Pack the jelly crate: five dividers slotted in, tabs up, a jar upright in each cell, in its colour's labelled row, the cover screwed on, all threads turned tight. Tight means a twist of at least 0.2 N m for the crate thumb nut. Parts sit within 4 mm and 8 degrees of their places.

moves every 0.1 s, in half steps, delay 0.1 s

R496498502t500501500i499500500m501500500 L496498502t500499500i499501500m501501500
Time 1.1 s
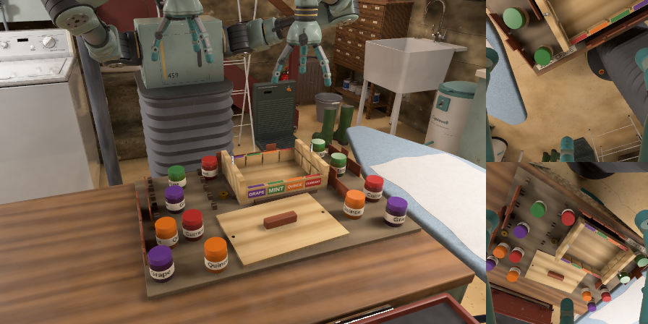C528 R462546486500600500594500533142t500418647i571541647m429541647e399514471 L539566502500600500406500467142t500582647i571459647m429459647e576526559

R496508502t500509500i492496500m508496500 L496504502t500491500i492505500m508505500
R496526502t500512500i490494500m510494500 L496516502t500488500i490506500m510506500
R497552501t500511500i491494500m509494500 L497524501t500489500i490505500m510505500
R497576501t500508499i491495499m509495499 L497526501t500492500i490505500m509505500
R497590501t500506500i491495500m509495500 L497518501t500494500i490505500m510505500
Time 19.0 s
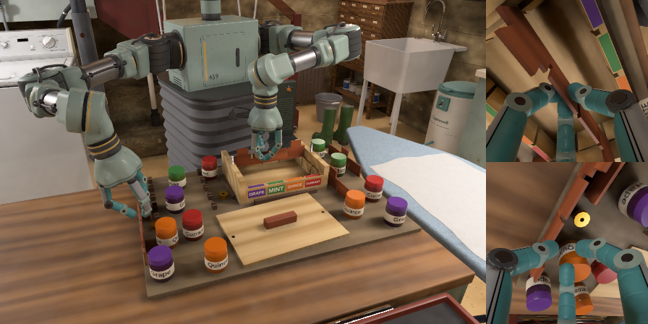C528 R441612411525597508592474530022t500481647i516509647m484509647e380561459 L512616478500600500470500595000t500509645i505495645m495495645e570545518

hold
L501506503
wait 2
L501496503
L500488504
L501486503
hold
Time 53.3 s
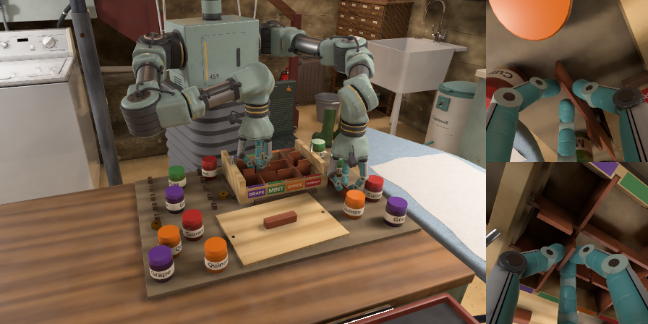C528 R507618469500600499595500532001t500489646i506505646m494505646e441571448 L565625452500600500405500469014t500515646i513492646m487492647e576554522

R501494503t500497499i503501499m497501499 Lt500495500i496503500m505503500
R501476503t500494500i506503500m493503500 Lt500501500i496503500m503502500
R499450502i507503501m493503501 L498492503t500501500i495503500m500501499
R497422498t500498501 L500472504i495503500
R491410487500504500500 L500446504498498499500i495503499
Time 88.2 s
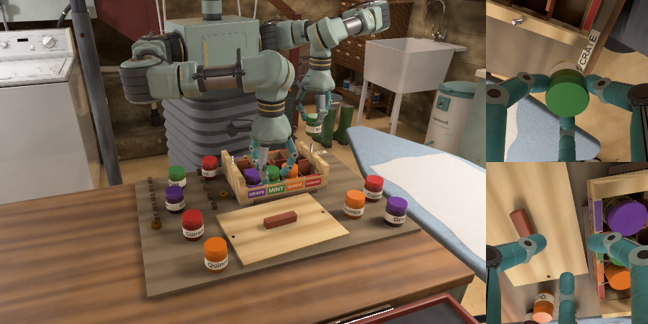C528 R512606435501600501540499591049t500467646i528516647m472516647e442551447 L550596503499600499408499539039t500528646i524486646m477487646e599532554

R441510406498552499500 L388504449500512500500
R443510407498554499500 L387508450500512500500
R443508410500554500500 L389508451500510500500
R443508410499554502500 L392508453500510500500i488508495
R443508410499554502500 L400508456498510499500
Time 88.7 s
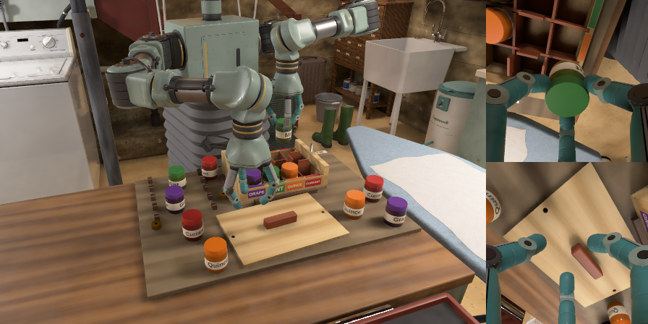C528 R499609413501600500574499567049t500467646i528516647m472516647e436553446 L525597492500600500412500547039t500528646i524486646m477487646e582531531

R444510408499554502500 L420506466497508501500
R445508411497552501500 L442504475497506501500
R452506422497544501500 L470500488499504502500
R465504440497536501500
R478502467500522500500
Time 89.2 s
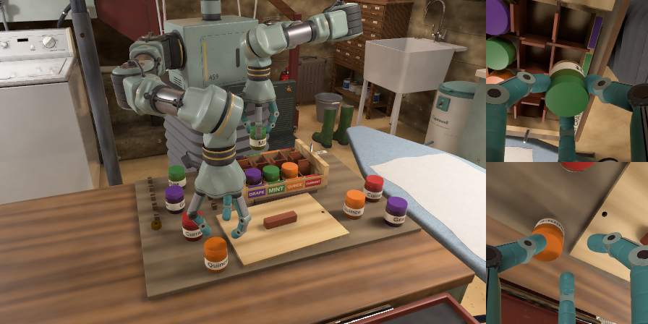C528 R487611392500600500595500533049t500467646i528516647m472516647e440554446 L508599484500600500415500552039t500528646i524486646m477487646e568532519

R490498489
hold
R498496506497500501500
R498496506
hold
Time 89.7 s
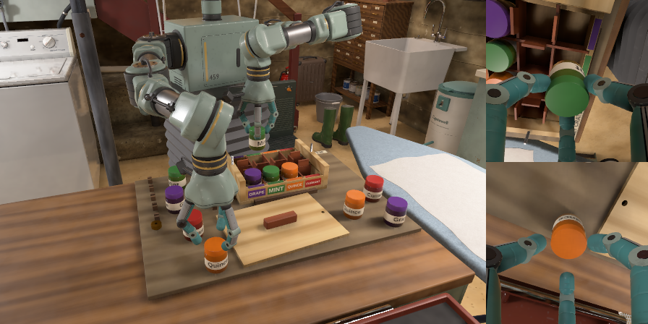C528 R484612387500600501597500523049t500467646i528516647m472516647e445554447 L508599484500600500415500553039t500528646i524486646m477487646e568532519

hold
hold
R501496510
R501496513 L503496507
hold
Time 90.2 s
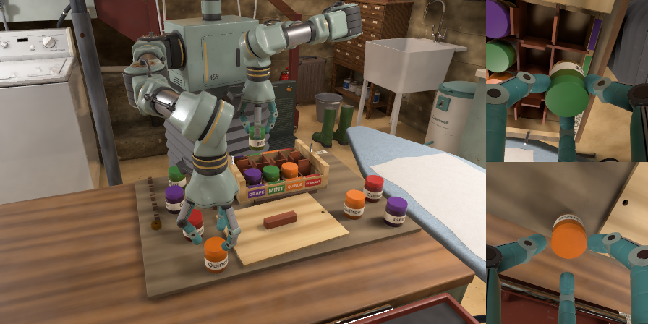C528 R484612387500600500597500523049t500467646i528516647m472516647e445554447 L508599484500600500415500553039t500528646i524486646m477487646e568532519

hold
hold
R500514507t500498500i502501500m498501500 L501504503
R500530507502500501500 L501512503
R499542509 L501520503
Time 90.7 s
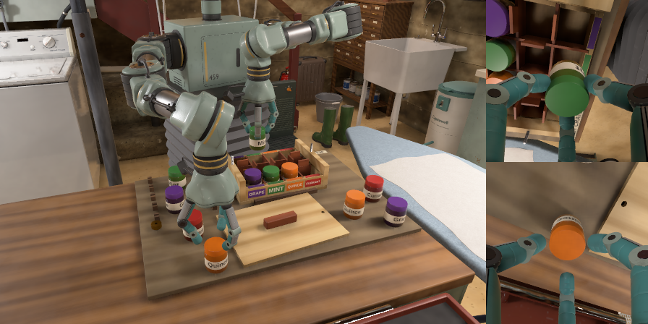C528 R484613388500600500597500523051t500466646i529517647m471517647e444554447 L508599484500600500415500553039t500528646i524486646m477487646e568532520

R500536507 L501520503
R498522506 L500520504
L500520504e505526496
L500524504
L502528504
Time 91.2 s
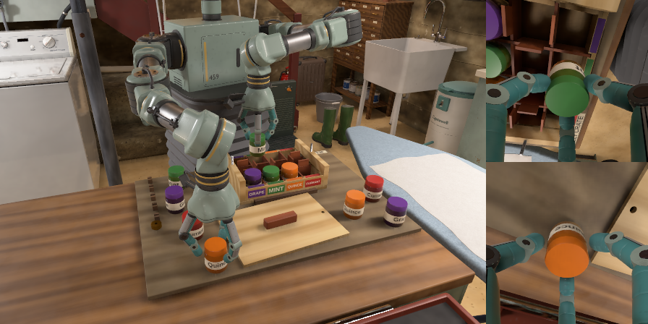C528 R484620388500600501597500523053t500465646i530517647m470517647e446558447 L508605484500600500415500553039t500528646i524486646m477487646e568535519

L501532503
L501534503
L500534504
L501534503
L500532504
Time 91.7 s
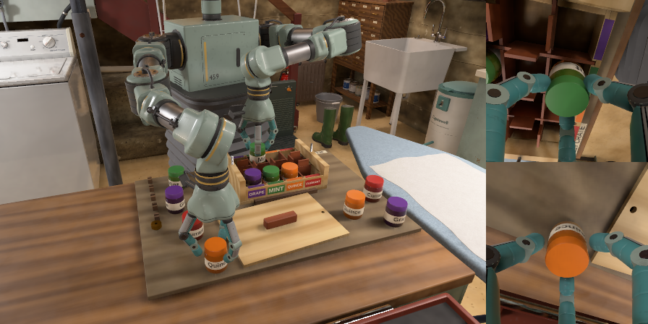C528 R484620388500600501597500523053t500465646i530517647m470517647e445558447 L508613484500600500415500553039t500528646i524486646m477487646e569541518

L502526504
L502516504i488509495m513506495
L501506503
hold
hold
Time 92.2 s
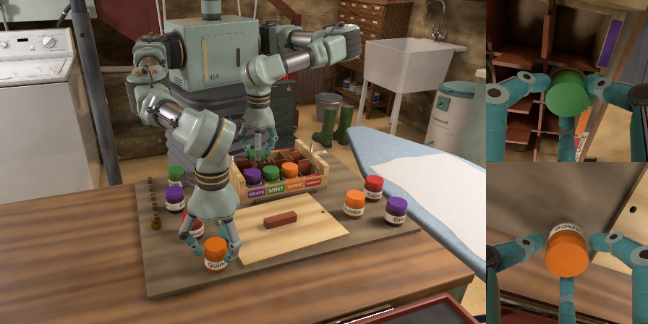C528 R484619388500600501597500523053t500465646i530517647m470517647e445558447 L508618484500600500415500553039t500528646i525487646m478486646e569545517

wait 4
Rt500508500i493496500m507496500 Lt500495499i493504498m506504498
R497496508500502500500t500502499i497498499m503498499 L501498503500502500500t500499500i499500500m501500500
Rt500506499i493495498m508496498 Lt500502500i501499500m499499500
Rt500505500i496497500m504498500 L501496503t500503500i502499500m498499500
Rt500503501i497498501 L501478503i502499500m498499500
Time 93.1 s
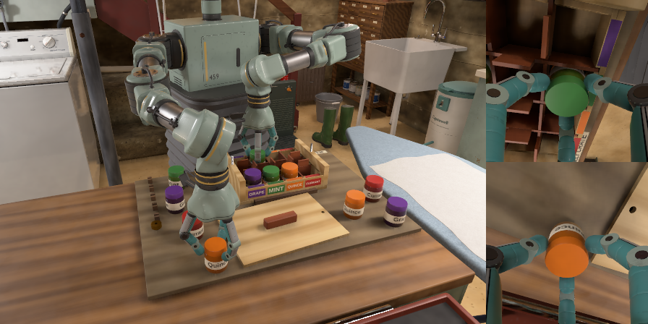C528 R484619388500600501597500522044t500469646i526515646m475515646e445558447 L508617484500600500416500554041t500529646i526485646m476486646e569545517

Rt500499500i499500500m501499500 L501456503498498499500
R498498506t500503498i493496497m506496497 L511434497497492501500m498499500
R498494506t500508496i488493494m511493494 L526432493500484500500t500501500m498499500
R498474506t500510496i487493494m512493494 L553452479500472500500i501499500m498499500
R501448510498498499500t500509497m512494495 L574480469500460500500t500501500m498499500
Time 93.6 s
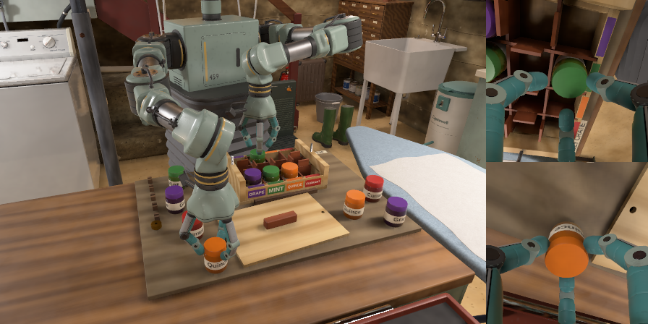C528 R484619388500600501597500522040t500471646i524514646m476513646e445558447 L510608483500600499413500550046t500532646i527485646m474484646e570539519

R506418520 L590500462500452500500t500501500
R511404535500496500500 L596506461500450500500
R518412554500484500500 L594506460500450500500
R520434569500470500500 L594506460500450500500
R527462588500458500500 L593506461500450500500
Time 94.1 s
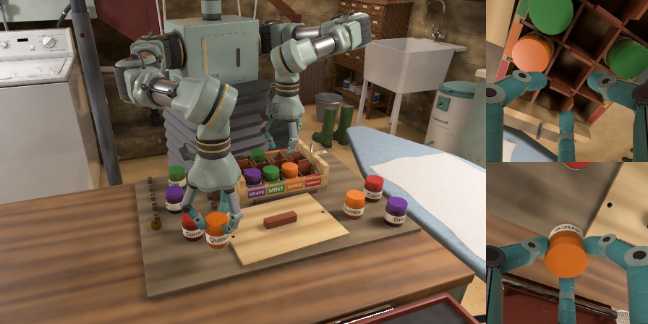C528 R486604392500600500597500525039t500472646i524513645m477513645e440549446 L528607475500600500402500518049t500533646i528484646m472483646e578538524

R531478600502454501500e471500498 L593506461498450499500
R538488609502454501500 L594504460498450499500
R538490612500454500500 L594506460498450499500
R540490613501454498500 L594504460500450500500
R537490613501454498500 L594506463500450500500
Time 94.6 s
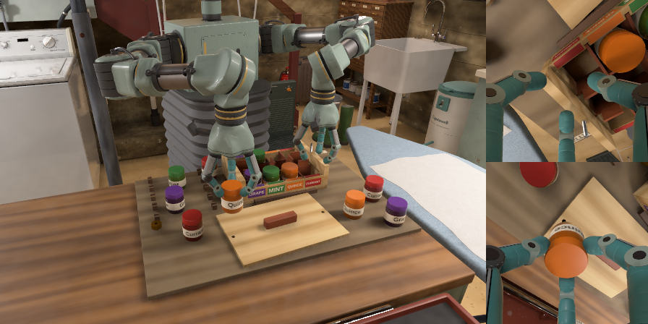C528 R493599413499600500583501556039t500472646i524513645m477513645e431548446 L549609465500600500402500479050t500533646i528484646m472483646e582541527

R537492613503454499500 L593506461498450499500
R538492612502454501500 L593506462498450499500
R540492613502454501500 L592506459499450497500
R540490613500454500500 L591504460499452497500
R540490613500454500500 L578504466498458499500
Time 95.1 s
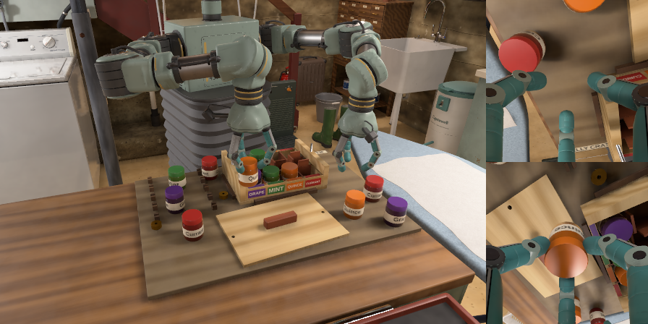C528 R502598437500600500558500582039t500472646i524513645m477513645e432548446 L570611455499600500418500443050t500533646i528484646m472483646e580545525

R538490609500454500500 L561502475498466499500
R538490612502454501500 L536500487498480499500
R538492612503454499500
R538492612501456498500 L502498504
R538492612501456498500
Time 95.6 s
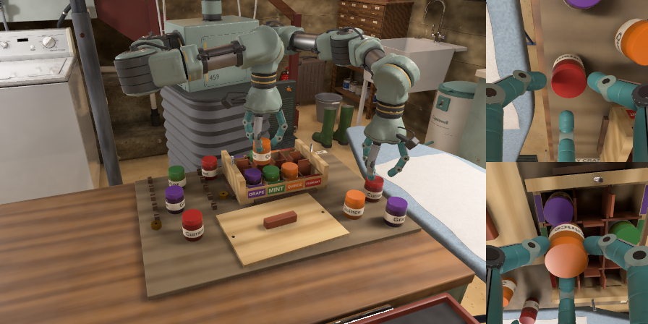C528 R511597462499600500525500597039t500472646i524513645m477513645e443546447 L583612449500600500433500426050t500533646i528484646m472483646e573548519

R537496613500458500500
R537500611500458500500
R530508587500466500500
R519514559500472500500
R508512529e520518506
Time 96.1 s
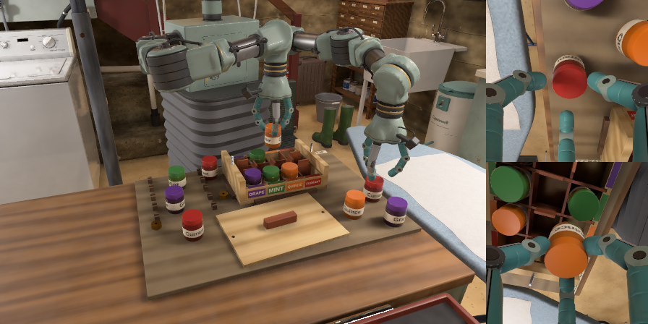C528 R520597486500600499493501600039t500472646i524513645m477513645e459546451 L583612449500600500433500426050t500533646i528484646m472483646e573548519

hold
R498500503503498499500
R497498501
hold
hold
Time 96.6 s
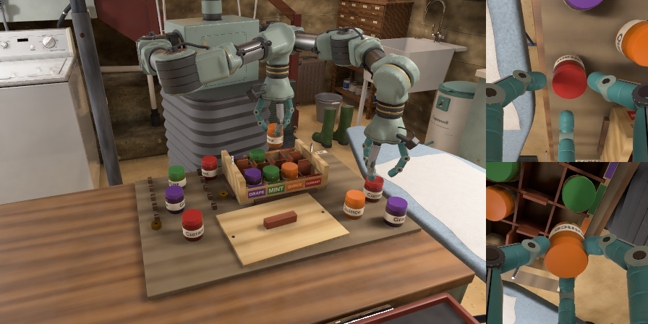C528 R521599489500600500485500599039t500472646i524513645m477513645e462548452 L583612449500600500433500426050t500533646i528484646m472483646e573548519

hold
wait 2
R498498499 L494496506
hold
R498498499 L494496506
hold
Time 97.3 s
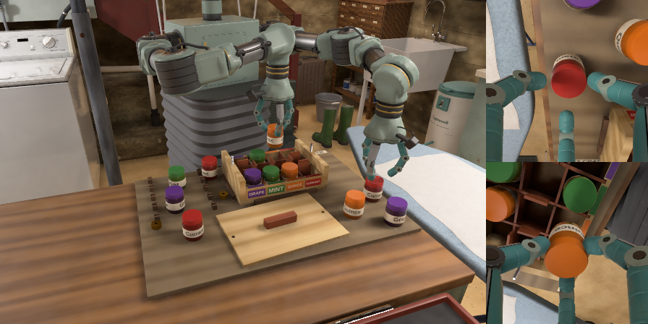C528 R521599489500600501486499599039t500472646i524513645m477513645e462548452 L583612449500600500433500426050t500533646i528484646m472483646e573548520

hold
R499504502497500501500 L495514504t500502500i502499500m498499500
R498512503496500500500 L493532503503498499500
R498520503 L492544505
R496524502 L495538504m499500500
R497526501498500499500 L497524505
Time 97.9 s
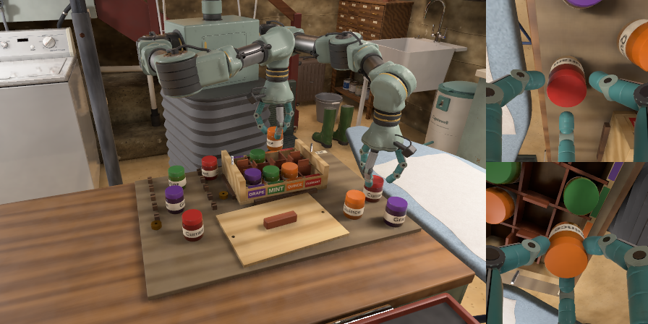C528 R521602489500600499486501599039t500472646i524513645m477513645e462549452 L582617449500600501434501425053t500535646i530483647m470482646e572551518

R496530502
R498532503
R498536503
R499538502
R499540502
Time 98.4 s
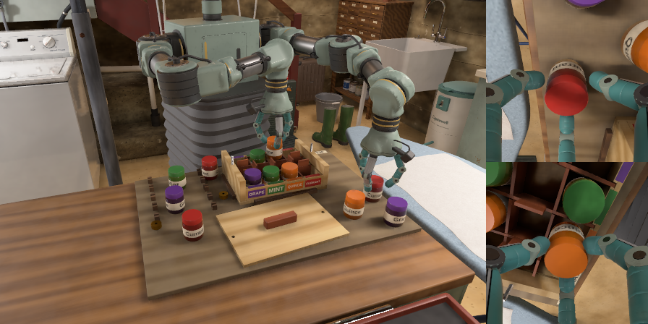C528 R521610489500600498486502599039t500472646i524513645m477513645e462554452 L582620449500600501434501425054t500535646i530483647m470483646e572553518

R499536502
R499530502
R499518502
hold
R498500503
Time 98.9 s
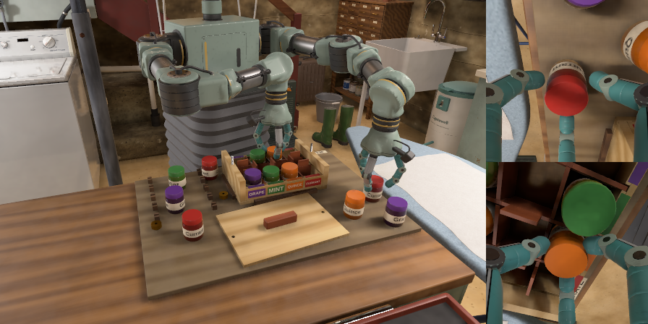C528 R521617488500600498486502599039t500472646i524513645m477513645e462560452 L582620449500600501434501425054t500535646i530483647m470483646e572553518

hold
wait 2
Rt500507498i491495497m508496497 L497496505500502500500t500496500i497502500m503502500
R499498502500502500500t500502499i497498499m503498499 Lt500492500i494504500m506504500
Rt500499500i501500500m499500500 Lt500496499i495503499m505503499
R499494502t500498500i502501500m498501500 L497498505498502499500t500498500i498501500m502501500
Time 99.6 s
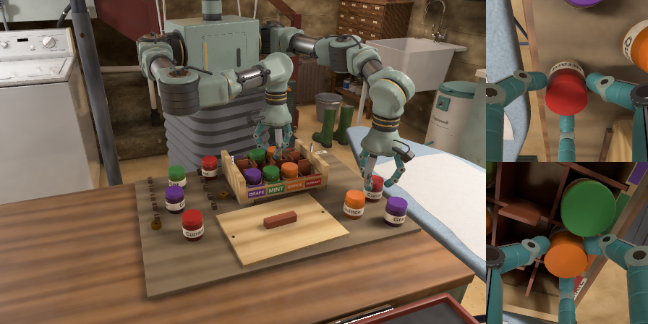C528 R521617488500600498486502599040t500471646i524513646m476513645e462560452 L582619449500600501433501426045t500530646i527485647m473485646e572553518

R499474502 Lm504502500
R496448502500498500500t500499500 Lt500501500
R493414500 Lt500501500
R482398498500496500500i501501500m499501500 L498492506t500497499i496502499m503502499
R450418490500488500500i502502501m498502501 L497474505500498500500t500492498i490505497m508505497
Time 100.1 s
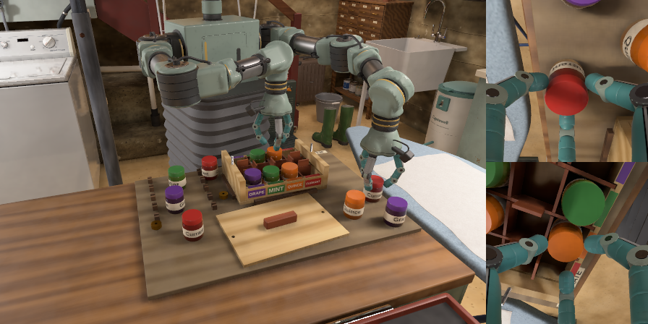C528 R520607488500600498486502599044t500469646i526514646m474514645e462555452 L582620449501600501433501426043t500530646i526485647m476486647e572553519

R410454481502476501500t500499501 L497448505t500488496i485508494m513507494
R381490475502468501500m498501501 L486418508
R368506474502466501500i501501500 L473400513500502500500t500490497
R368514473502466501500t500499500 L458408521500514500500i488508495
R369518475502466501500m499501500 L450432527500528500500e515464517
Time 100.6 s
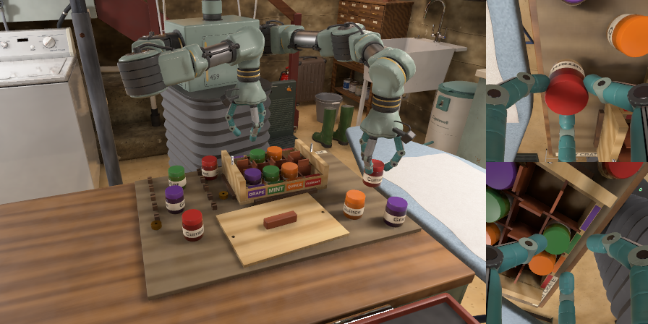C528 R499600484501600499467501594048t500468647i528516646m472516646e443548447 L579606450501600500433501426039t500528646i524485646m478487646e573545520

R377526474502464501500i501500500 L439460533500540500500e519478519
R386534478501466503500 L430476536499546502500
R418544484501476503500 L423484539499548502500
R452548493 L418486540501548503500
R484536499 L417486542502548501500
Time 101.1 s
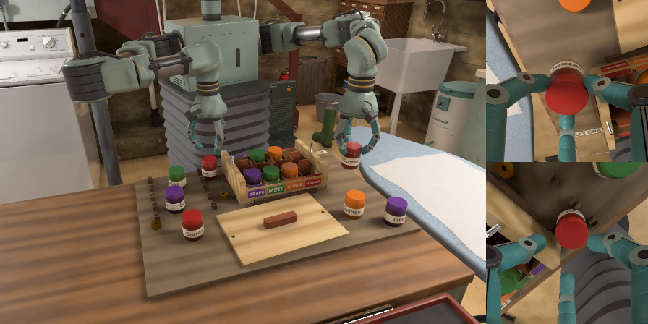C528 R474608478500600500445500584050t500467647i529516646m471517647e413551447 L565598457501600500413500451038t500528646i524486646m478487646e579538526

R496518502 L417488542502548501500
L417492542500546500500
L417494542499544502500
L432504533499536502500
L455512523502528501500
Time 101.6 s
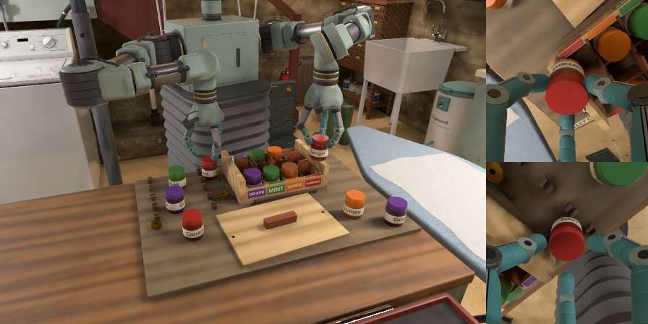C528 R473612478500600500445500583050t500467647i529516646m471517647e411554447 L546597465501600500401500485038t500528646i524486646m478487646e580534528

L478512512502516501500
hold
hold
hold
hold
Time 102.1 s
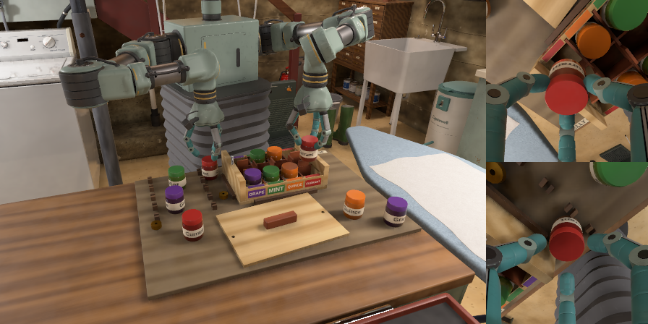C528 R473612478500600500445500584050t500467647i529516646m471517647e411554447 L542599467500600500400500495038t500528646i524486646m478487646e579535527

hold
hold
L502498501
R502498504 L503498502
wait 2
R501496503
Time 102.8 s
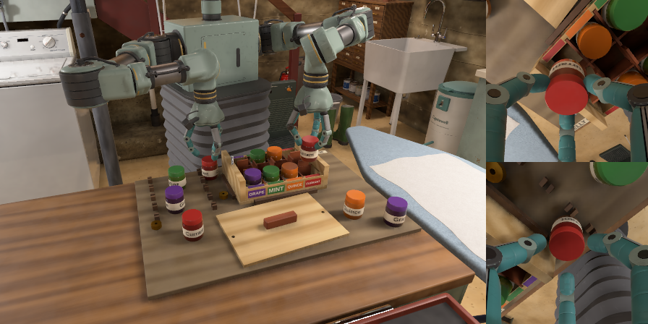C528 R473612478500600500445500584050t500467647i529516646m471517647e411554447 L542599467500600500400500494038t500528646i524486646m478487646e579535527

hold
hold
R501514506497500501500t500498500i502501500m498501500 L501504503
R500532507 L498514503498500499500
R502544508 L498520503
R501538506498500499500 L498522503
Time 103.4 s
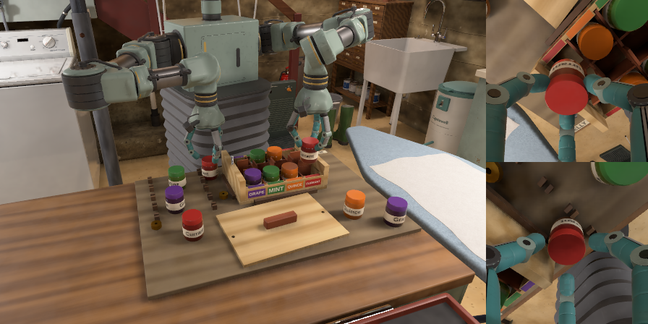C528 R473615479499600499445500584053t500465647i530517646m470517647e412555447 L542601467500600500400500495038t500528646i524486646m478487646e579536527

R501524503 L500524504499500502500
L500528504
L501530506
L501532503
L501530503
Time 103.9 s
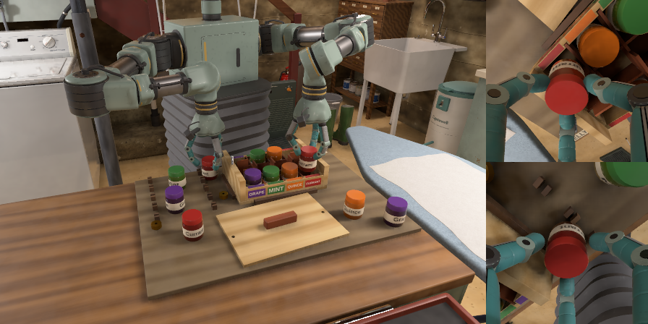C528 R473620479500600499445501583054t500465647i530517646m469518647e412559447 L542607467500600500400500494038t500528646i524486646m478487646e580540527

L501528503
L500518504
Lt500490496m511505496
hold
hold
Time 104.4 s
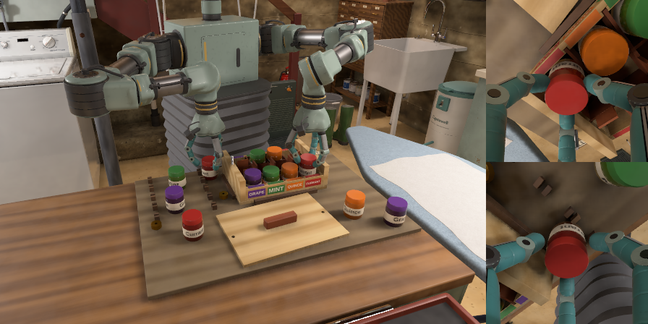C528 R473620479500600499445501583054t500465647i530517646m469518647e412559447 L542612467500600500400500494038t500528646i524486646m478487646e581544526

Rt500504500i497498500m504498500 L501498503t500492498i491506497m508505497
R501496503500502500500t500508500i493496500m507496500 L501498503500502500500t500498499i497502499m503502499
Rt500504499i495498499m505497499 Lt500501500i501500500m499500500
Rt500502500i498499500m502499500 L501494503t500502500i502499500m498499500
Rm504498500 L502476501t500503500i503499500m497498500
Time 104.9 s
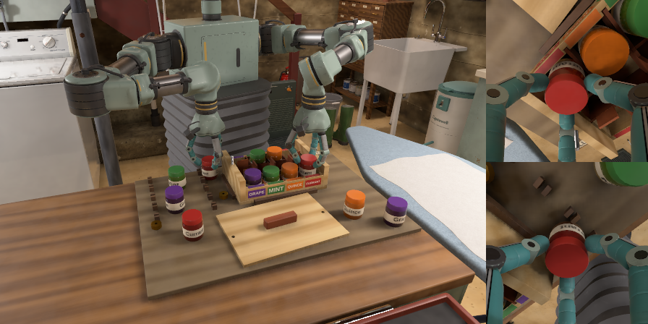C528 R473620479500600499446501584043t500470646i526515646m475515646e412559447 L542613467500600500400500495041t500529646i526485647m477486646e581544526

Rt500499500 L507458500500494500500
Rm504498500 L526452493500478500500i501499500m497498500
R501494503t500504499i495497499m503498499 L545458486500460500500t500501500i501499500m497498500
R501478503499498502500t500509498i490494497m508495496 L562466477500448500500t500501500
R501454503t500512496i486492494m513492493 L566468473500444500500
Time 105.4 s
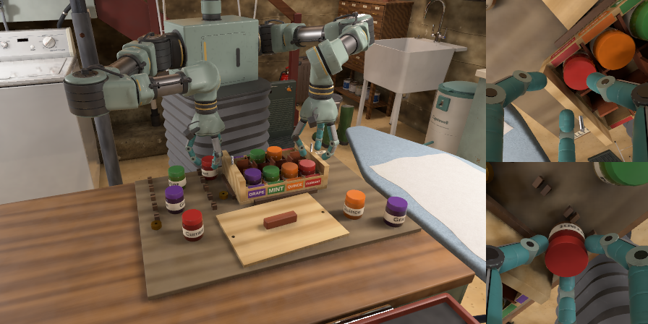C528 R473619479500600499446501584041t500470646i525514646m477513647e412559447 L547605465500600500402500480048t500532646i528484647m473484646e581540527

R502422504m513493494 L569470473500444500500
R504398505m512493495 L568470474500444500500
R510384506 L567470476500446500500
R524390510m511493495 L565472475498448499500
R558428517 L556476479499454497500
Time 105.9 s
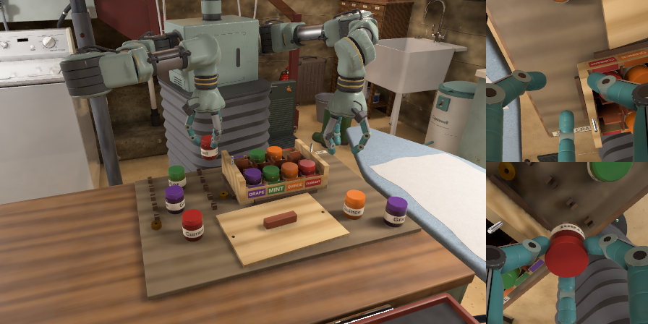C528 R474601479500600498445501584039t500472646i524514646m478513646e413548447 L562599458499600500420500441050t500533646i529483647m472483646e580537527

R593470525 L544482483499464497500
R617500529503500499500 L526488493500478500500
R623508530 L513494499
R622508532
R619508532
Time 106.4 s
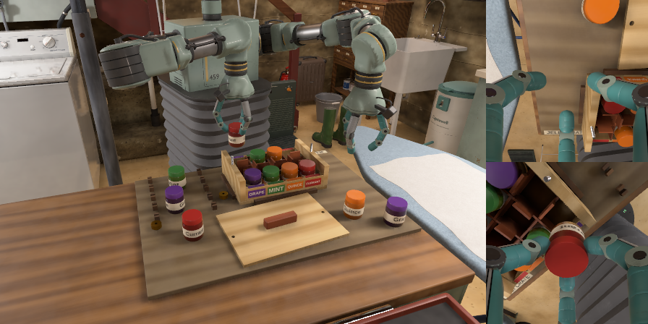C528 R496596484499600500445500583039t500472646i524514646m478513646e435543447 L570596455500600500434500425050t500533646i529483647m472483646e578536525

R619508532
R619506532
R616506530
R608506528501500498500
R588506522
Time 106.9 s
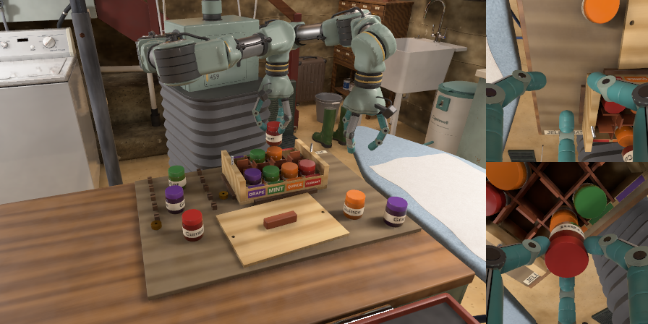C528 R523598490499600500445500584039t500472646i524514646m478513646e462543453 L570596455500600500434500425050t500533646i529483647m472483646e578536526

R562502518
R534500510
hold
hold
hold
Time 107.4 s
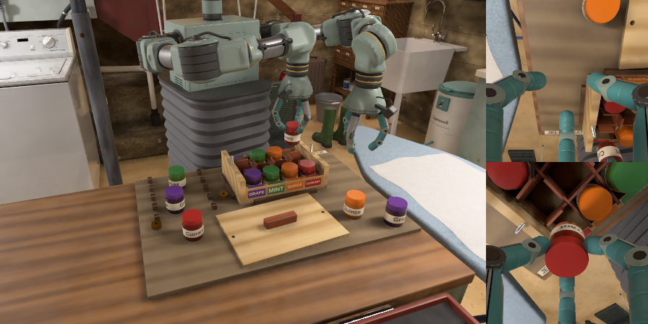C528 R534599493500600500445500584039t500472646i524514646m478513646e473543458 L570596455500600500434500425050t500533646i529483647m472483646e578536526

R496496502
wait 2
L496498502
R494496501
Rm511494495
L496496502
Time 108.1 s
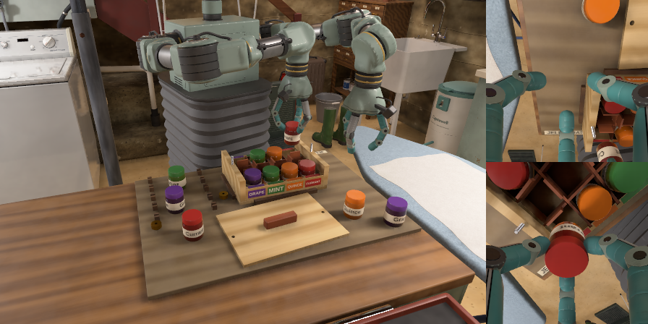C528 R534599493500600500445500583039t500472646i524514646m478513646e473543458 L570596455500600500434500425050t500533646i529483647m472483646e578536525

hold
hold
hold
R498504503497500501500
R500512504496500500500
R500520504496500500500
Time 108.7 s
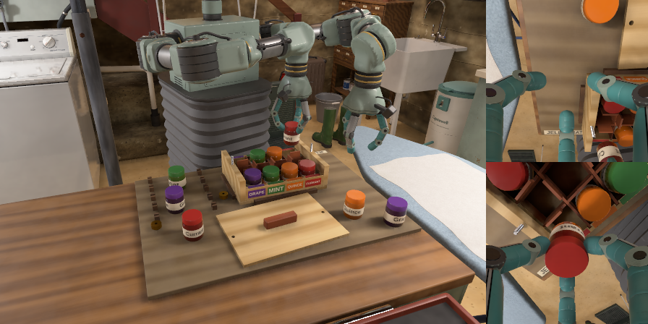C528 R534599493500600499445500584039t500472646i524514646m478513646e473543458 L569596455500600500434500425050t500533646i529483647m472483646e578536525

R498522503496500500500
R498524503
R498526503
R497530501
R497532501
